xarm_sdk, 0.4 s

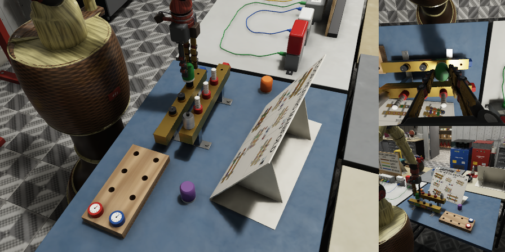R 450 129 156, 0 1 -100, -17 98 1, 39. Base. Camera 1002 -612 859, -42 54 -73, 84 54 -8
arm.set_servo_cartesian([450.2, 129.1, 156.3, 179.7, 0.1, -170.0])
arm.set_gripper_position(252)
base.move(0.0, 0.0, 0.0)

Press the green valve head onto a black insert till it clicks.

arm.set_servo_cartesian([451.5, 128.9, 155.5, 179.7, 0.1, -170.0])
arm.set_gripper_position(194)
